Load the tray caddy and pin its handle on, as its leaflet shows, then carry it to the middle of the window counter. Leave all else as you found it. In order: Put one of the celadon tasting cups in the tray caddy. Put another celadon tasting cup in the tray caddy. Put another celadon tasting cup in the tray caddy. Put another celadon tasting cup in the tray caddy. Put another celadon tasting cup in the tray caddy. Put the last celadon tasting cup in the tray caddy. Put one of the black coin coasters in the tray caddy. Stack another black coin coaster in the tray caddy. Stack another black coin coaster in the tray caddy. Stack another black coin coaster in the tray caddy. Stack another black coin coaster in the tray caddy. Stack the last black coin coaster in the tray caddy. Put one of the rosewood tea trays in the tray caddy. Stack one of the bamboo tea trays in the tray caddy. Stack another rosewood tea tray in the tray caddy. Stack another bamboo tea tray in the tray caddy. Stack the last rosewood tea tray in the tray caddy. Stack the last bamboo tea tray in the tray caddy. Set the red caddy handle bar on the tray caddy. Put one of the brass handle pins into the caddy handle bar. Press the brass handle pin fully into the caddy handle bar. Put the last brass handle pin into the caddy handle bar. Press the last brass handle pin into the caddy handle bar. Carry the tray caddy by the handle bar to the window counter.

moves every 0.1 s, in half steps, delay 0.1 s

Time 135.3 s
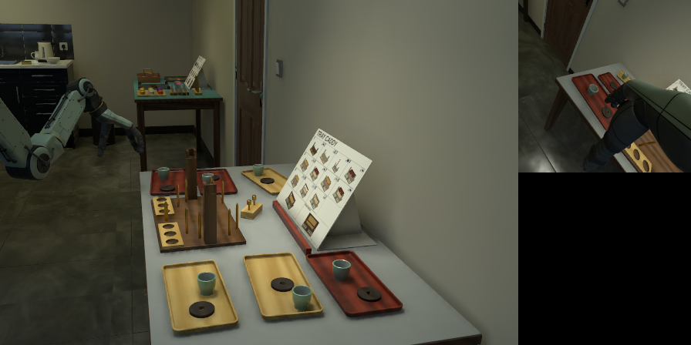C518 R373623683500600500582500558115t519487648i527625649m505626650r484626645e335607588

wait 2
Ri501500500m501500500r500488501
Ri502500500m502500500r500451492
Ri503500500m502500500r502429465
Rm502500500r503439437
Rr503471444
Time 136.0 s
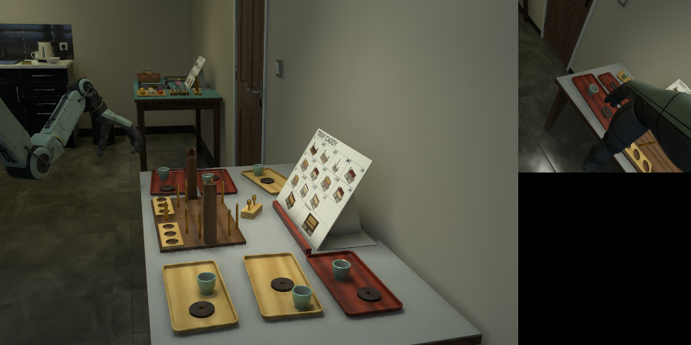C518 R373623683500600500582500558115t519487648i530625649m507626650r484564626e335607588

hold
Rr500500491
Ri500499500
R510502480500502500500t500504501i500494501m500496500
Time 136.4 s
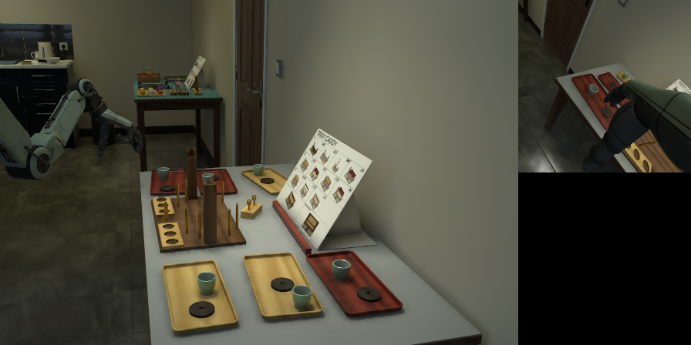C518 R373623683500600500582500558115t519487647i530625649m508626650r486549581e335607588

R526504448500508500500t500507501i500491501m500493500
R540506417500512500500t500510501i500489500m500490500
R550508400500514500500t500510500i500489500m500489500
R552510393500514500500t500510500i500489500m500489500
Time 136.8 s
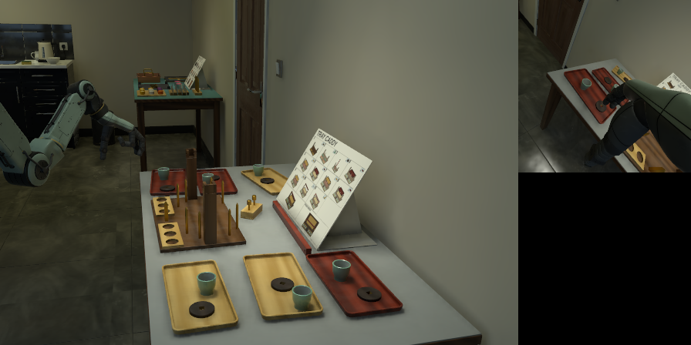C518 R380624670500600501585499552100t520496649i530613650m508617650r487548580e337613577

R552510390498514501500t500511500i500490500m500489500
R554510392497516500500t500511500i500489500m500489500
R554510392497516500500t500512500i501490500m500489500
R552510390497516500500t500511500i501495500m500490500
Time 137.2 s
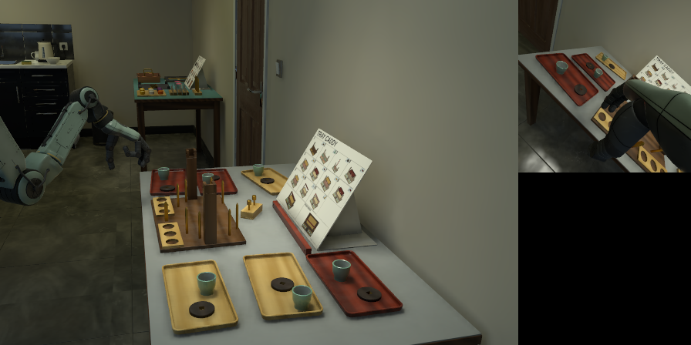C518 R392626645500600501591499542074t520509649i530600650m508603650r487548580e338620562

R551510391497516500500t500503500i500496500m500495500
R552510393498514501500t500503500m500496500
R554512392498516501500i500498500m500499500r500500499
R554510392499516498500t500509499i500495499m500495499r500500497
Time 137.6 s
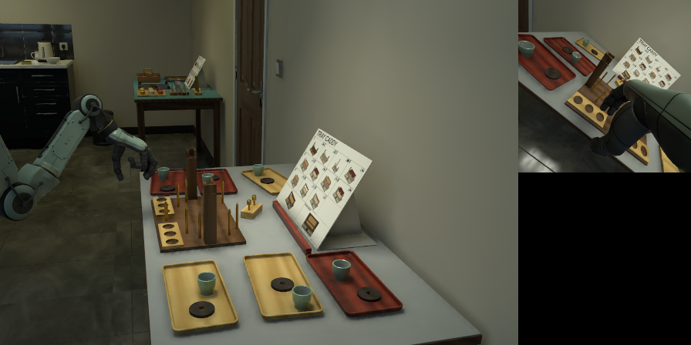C518 R403628621499600501595500531060t520516649i531595650m508596650r487548580e337624549

R554510392499516498500t500501500i500500499m500499500r500500499
R554510392497516500500i500501500r500500501
R552510393497514500500
R552510393499514498500t500499500r500500501
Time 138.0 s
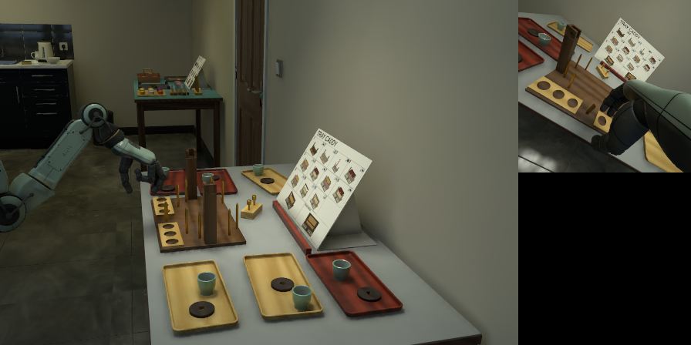C518 R415631597499600501598500520057t520518649i531594650m508594650r487548579e335625539

R554508392499516498500
R555510393497516500500
R559510395497516500500
R563510397499516498500
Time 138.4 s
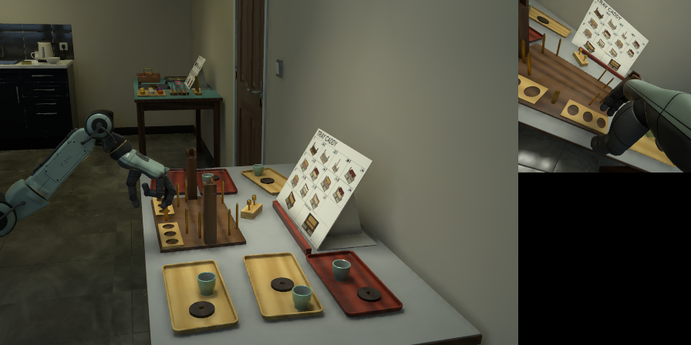C518 R427633573499600501600501508057t520518649i531595650m508594650r487548580e336626534

R565510401498516497500
R568510401496516498500
R569508402499516498500
R572508403499516498500
